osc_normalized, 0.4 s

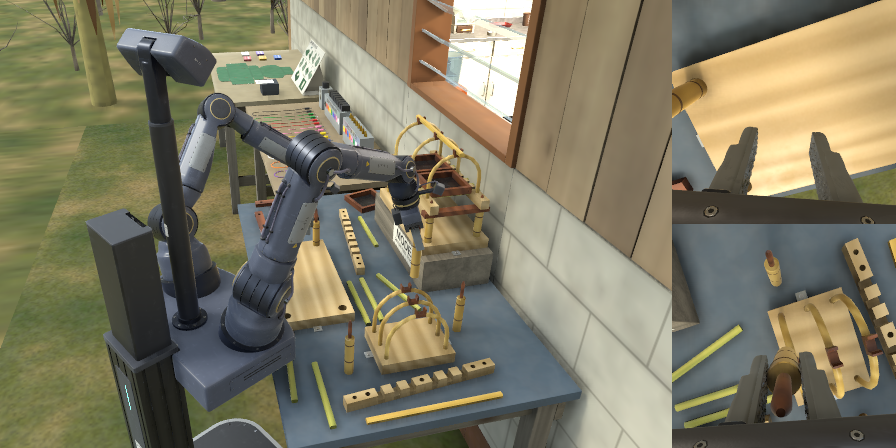R 495 -310 311, 23 -21 -95, -68 -73 0, 24. L 493 130 171, 1 0 -100, -79 -61 0, 41. Base. Camera -550 -1073 1093, 60 62 -50, 72 -69 1

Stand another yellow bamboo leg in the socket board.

[-0.247, 0.523, -0.032, -0.011, -0.005, -0.117, 1.00, 0.000, 0.000, 0.000, 0.000, 0.000, 0.000, 0.26, 0.000, 0.000, 0.000]
